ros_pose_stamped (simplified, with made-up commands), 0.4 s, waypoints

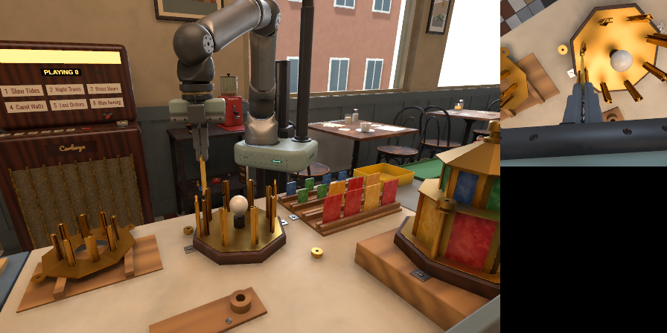R 616 128 204, 0 0 -100, -51 86 0, 2. Base. Camera 1059 485 362, -84 -45 -32, -46 89 -2
pose: {position: {x: 0.6155, y: 0.1282, z: 0.2045}, orientation: {x: 0.266, y: -0.964, z: 0.001, w: 0.002}}
gripper: {position: 0.0016}
base: {forward: 0.0000, left: 0.0000, turn_left: 0.000}

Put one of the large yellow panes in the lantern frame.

pose: {position: {x: 0.6160, y: 0.1277, z: 0.1572}, orientation: {x: 0.265, y: -0.964, z: 0.001, w: 0.001}}
gripper: {position: 0.0001}
